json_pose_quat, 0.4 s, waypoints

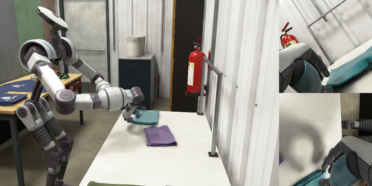R 725 -136 859, 24 75 -62, -83 -17 -53, 25, tips 22 36 153, 30 81 154, 6 81 155. L 687 135 850, 68 1 -73, -73 0 -68, 22, tips 21 -37 153, 30 -79 155, 6 -80 154. Base. Camera 986 -1808 1502, -13 96 -26, 99 13 0
{"right": {"position": [0.725, -0.136, 0.859], "rotation": [0.421, -0.757, 0.488, 0.113], "gripper": 0.025, "thumb": [0.022, 0.036, 0.153], "index": [0.030, 0.081, 0.154], "middle": [0.006, 0.081, 0.155]}, "left": {"position": [0.687, 0.135, 0.850], "rotation": [0.262, -0.659, 0.656, -0.258], "gripper": 0.022, "thumb": [0.021, -0.037, 0.153], "index": [0.030, -0.079, 0.155], "middle": [0.006, -0.080, 0.154]}, "base": [0.000, 0.000, 0.000]}

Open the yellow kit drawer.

{"right": {"position": [0.696, -0.186, 0.919], "rotation": [0.410, -0.617, 0.655, 0.149], "thumb": [0.022, 0.036, 0.154]}, "left": {"position": [0.648, 0.166, 0.910], "rotation": [0.222, -0.672, 0.671, -0.221], "gripper": 0.023, "index": [0.030, -0.080, 0.155], "middle": [0.006, -0.080, 0.155]}}
